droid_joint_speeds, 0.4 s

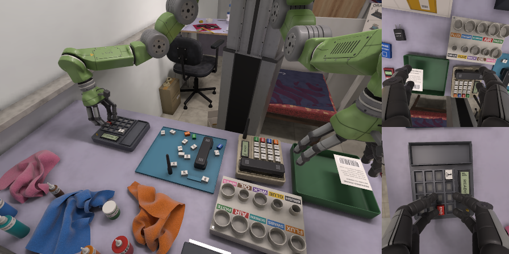R joints 22 23 16 57 149 128 97, 549 -321 68, -1 27 -96, 95 29 7, 28, tips 18 -22 146, 18 22 147, -18 23 147, -18 -22 146. L joints 37 -26 88 52 118 150 -164, 393 429 217, 0 0 -100, 42 -91 0, 126, tips 18 74 147, 18 -74 147, -18 -74 147, -18 74 147. Torso joints 771. Base. Camera 804 339 579, -57 -47 -68, -61 79 -3

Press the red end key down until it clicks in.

[0.00, 0.05, -0.12, -0.06, 0.16, -0.25, 0.11, 0.78, 0.000, 0.000, 0.000, 0.000, 0.000, 0.000, 0.000, -0.003, -0.001, 0.000, 0.000, 0.000, -0.01, 0.02, -0.01, -0.01, 0.00, 0.00, 0.01, 0.00, 0.000, 0.000, 0.000, 0.000, 0.000, 0.000, 0.000, 0.000, 0.000, 0.000, 0.000, 0.000, 0.000, 0.000, 0.000, 0.000]
